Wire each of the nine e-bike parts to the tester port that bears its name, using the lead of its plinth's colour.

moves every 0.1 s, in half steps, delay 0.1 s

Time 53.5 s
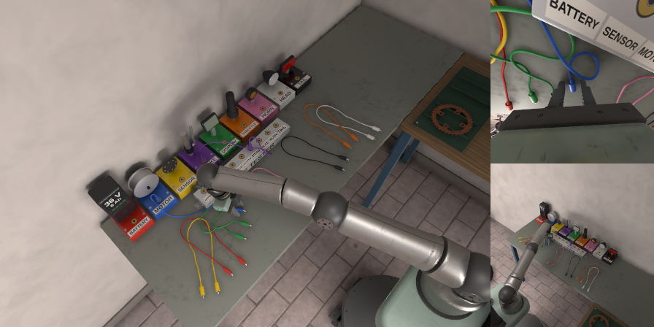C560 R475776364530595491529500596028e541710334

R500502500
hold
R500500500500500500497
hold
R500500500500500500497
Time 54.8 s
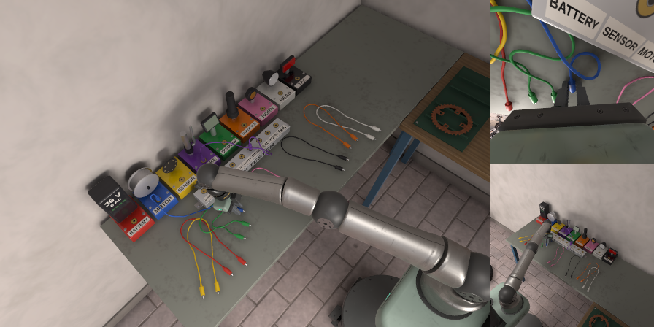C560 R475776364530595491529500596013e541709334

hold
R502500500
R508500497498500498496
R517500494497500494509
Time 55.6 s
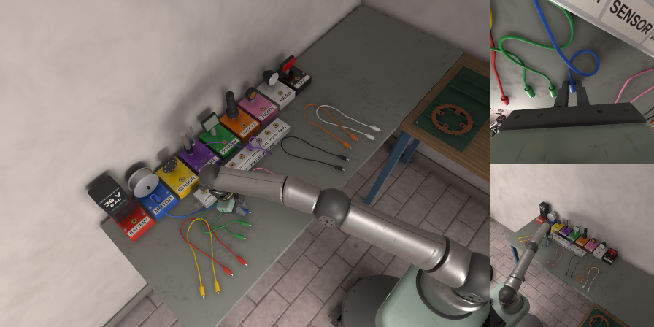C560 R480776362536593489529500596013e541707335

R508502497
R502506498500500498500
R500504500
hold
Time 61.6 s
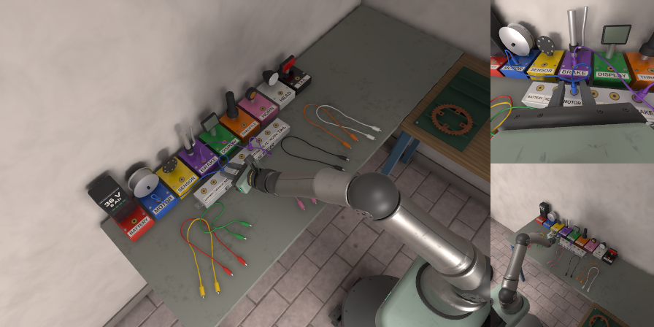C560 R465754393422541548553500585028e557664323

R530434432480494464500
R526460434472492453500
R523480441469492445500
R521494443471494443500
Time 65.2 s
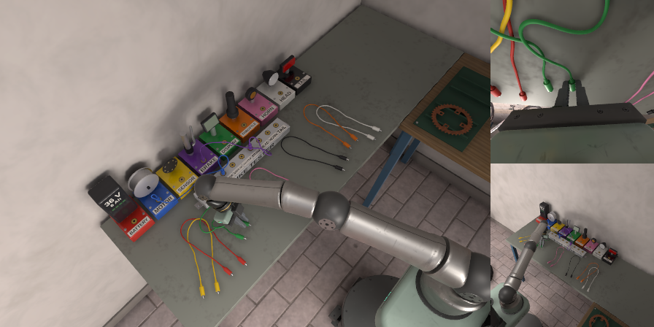C560 R480774351540590484537500593012e541705332

R489422544516508536500
R484422566519510544500
R480430583520512548500
R475442596522512546500
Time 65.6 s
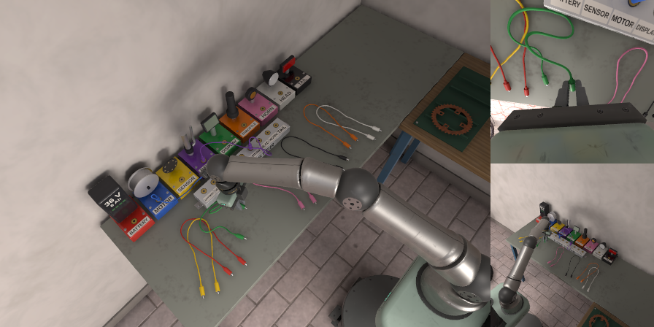C560 R477757362512599495542500591012e551681335

R473450608524514546500
R470462616526514545500
R470470620525514543500
R470480622527514543500
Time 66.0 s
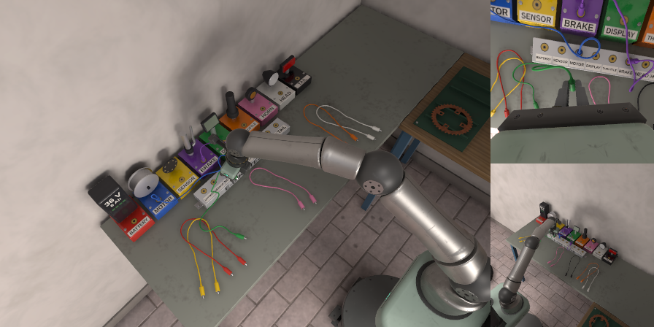C560 R471747387478597513552500586012e562669339

R470492622529514543500
R471502614531512543500
R473514608531510543500
R475528596531508543500
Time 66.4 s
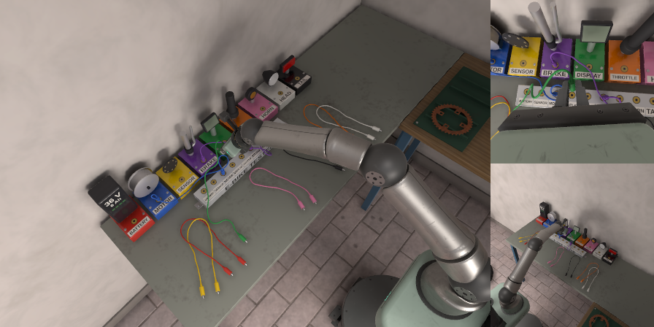C560 R465745412452580536560500580012e566670344

R480540583533508542500
R483548560531506537500
R488552538526504529500
R494544519517502520500
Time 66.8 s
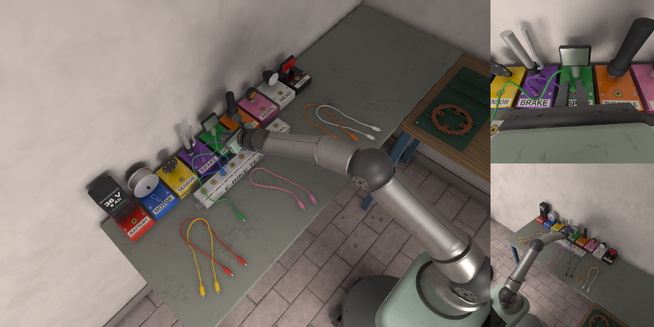C560 R461754429434553554564500577012e561678346

R498526504507500509500
R500510500
hold
hold
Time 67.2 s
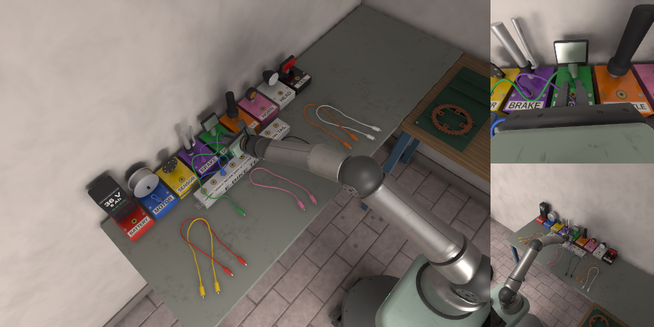C560 R461758430431545557564500577012e556683344

hold
hold
R500510500
R500518500
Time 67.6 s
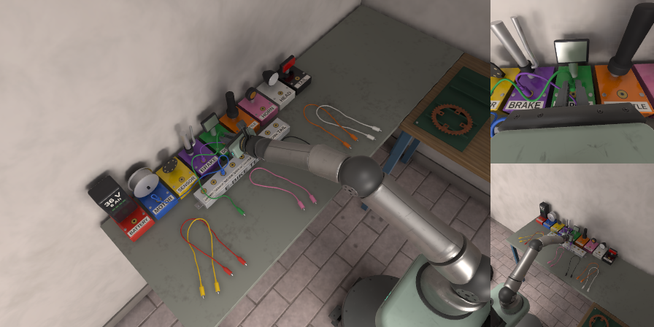C560 R461759430431545557564500577012e556683344

R500520500
R500522500
R500530498
R502544498500502502500
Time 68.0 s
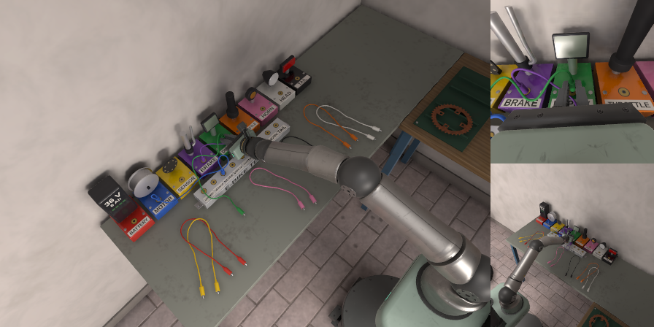C560 R461761430431545557563500577012e556685345

R502558496
R502570496
R504562498
R504556500
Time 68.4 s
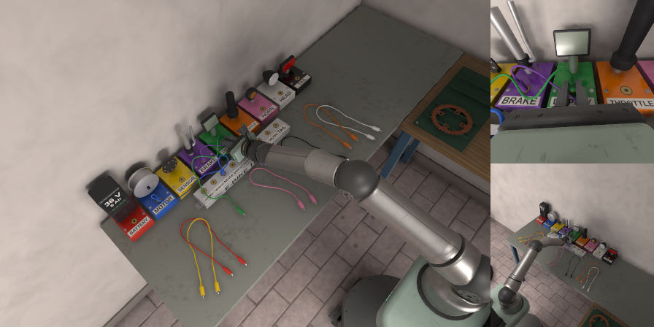C560 R461764430430542557563499578012e554687344

R502536500
R502518500
R500508502
R500500502
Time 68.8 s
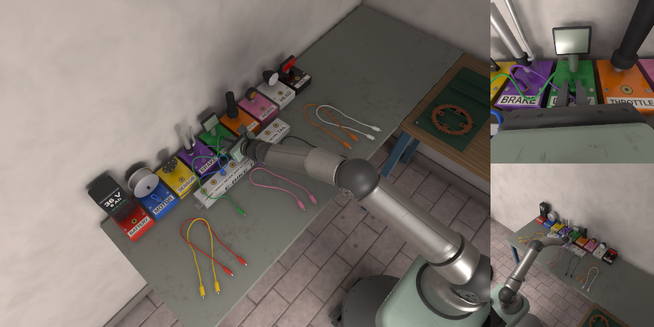C560 R461764430431545557563499578012e555686345

hold
hold
R500500502500502502516
hold
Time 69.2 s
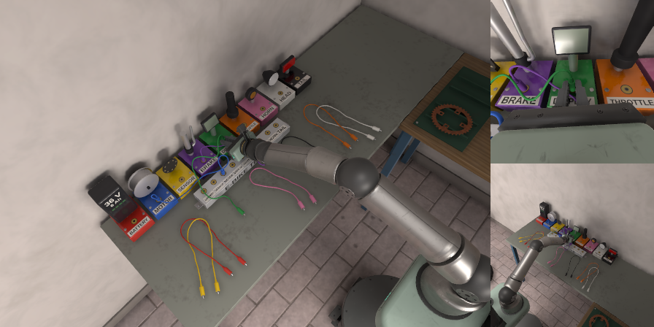C560 R461764430431546556563499577013e555686345

hold
R498502498
R505488493
R514462482
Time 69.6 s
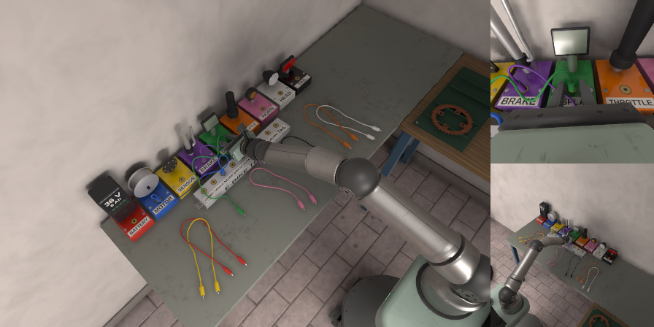C560 R461763430432546557564500577028e555686345

R526436465e518430462
R537416441500498502500e530406446
R543416422498494496500
R545424406490494487500
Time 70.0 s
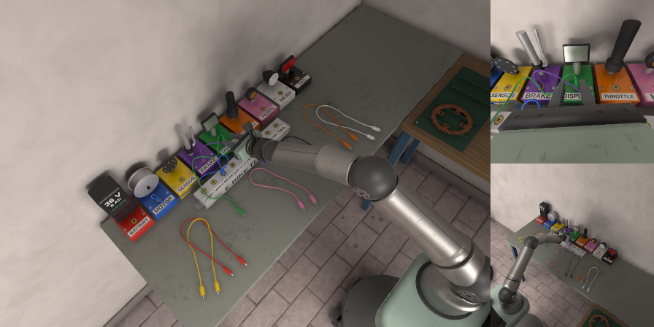C560 R468749420431545556563500578028e559672337

R540446396479492474500
R534466393469490459500
R530482398464492450500
R524496394461496446500
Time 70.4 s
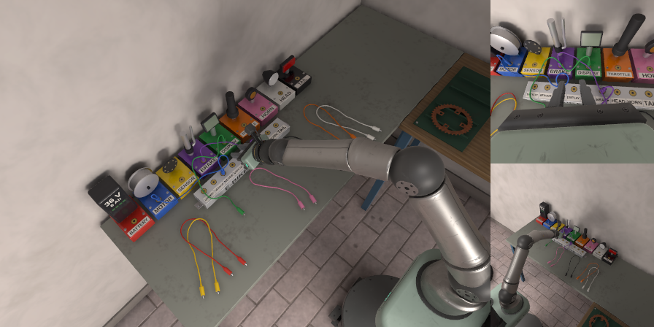C560 R476738398441569542558500581028e574653330

R518512397461502446500
R512526402461506446500
R507542408459508446500
R502558419459510446500
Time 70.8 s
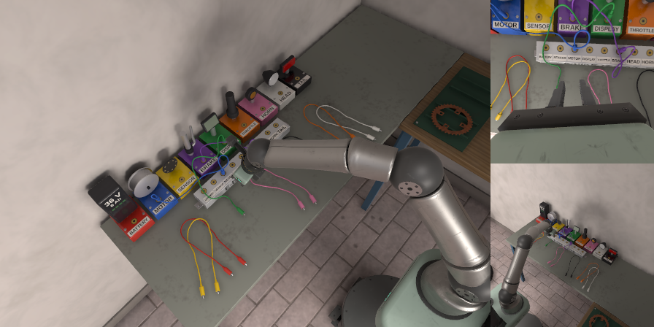C560 R480741376475595519560500580028e574653330

R494572432457510447500
R488584447458512449500
R486586469463514458500
R486580488470512469500
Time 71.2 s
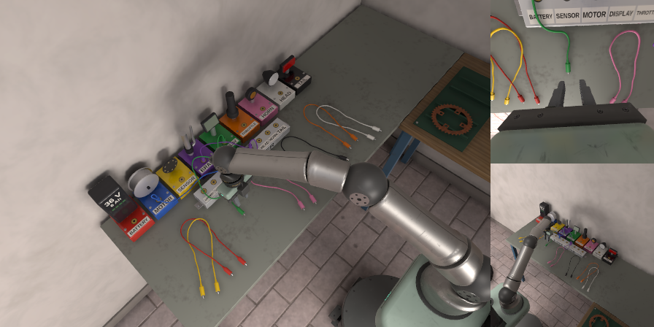C560 R478757363513598489567499574028e555676335

R490562497481508480500
R494538503491506491500
R498516502
hold
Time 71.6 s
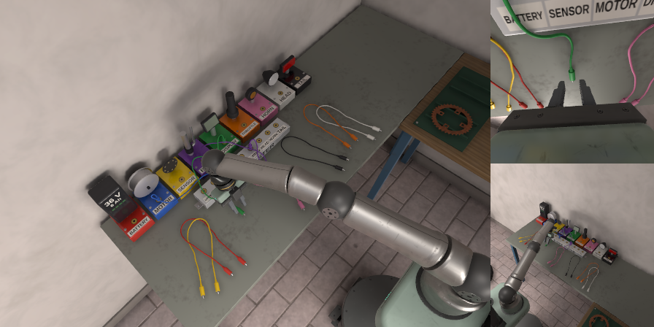C560 R477769362524594476571500570028e544704338

hold
hold
hold
R500506500500506498504
R500514500498512498500
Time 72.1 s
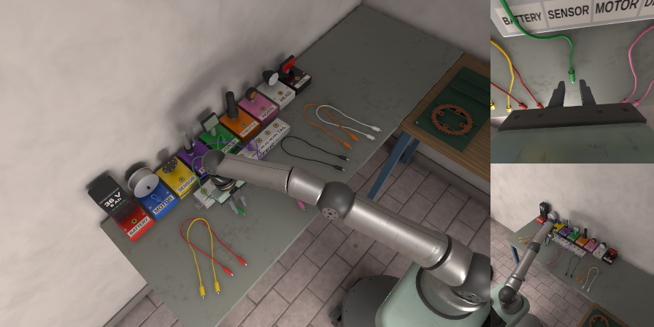C560 R476769362524594476572500570029e544704338

R500520500496518497500
R500522500496522497500
R500524500496518497500
R500520500496512498500
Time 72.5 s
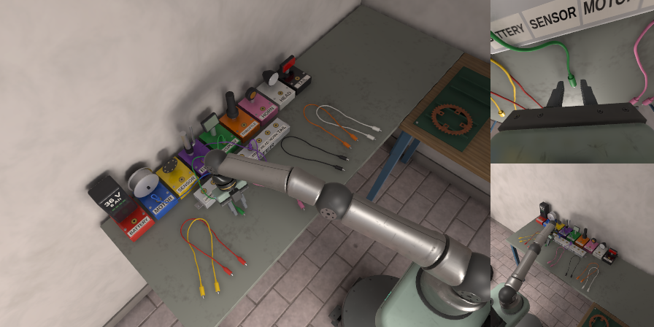C560 R476773362523593470581500559032e544709340

R500514500498506498500
R500508502
hold
R500500500
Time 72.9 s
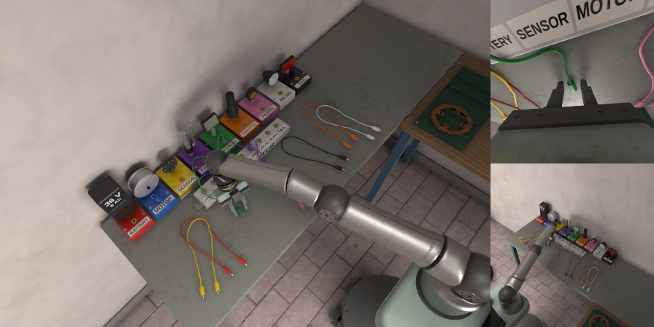C560 R476776362522592467583500556032e544713340

hold
hold
R500500500500500500468
hold
